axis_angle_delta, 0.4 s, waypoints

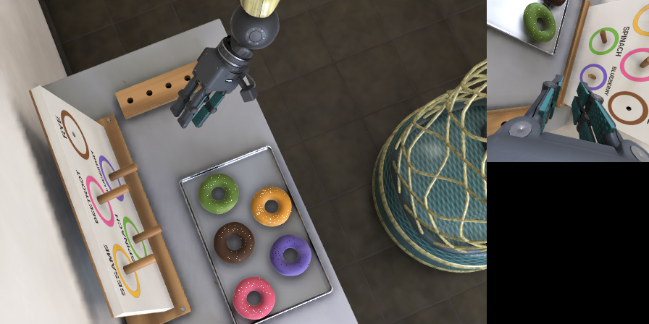R 806 -204 164, 67 29 -68, 71 3 71, 28. Camera 843 234 1428, -8 -24 -97, -95 32 0

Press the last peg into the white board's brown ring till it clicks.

position: -2.1 -5.2 1.1; rotation: 0.54 0.49 -0.69 26.8
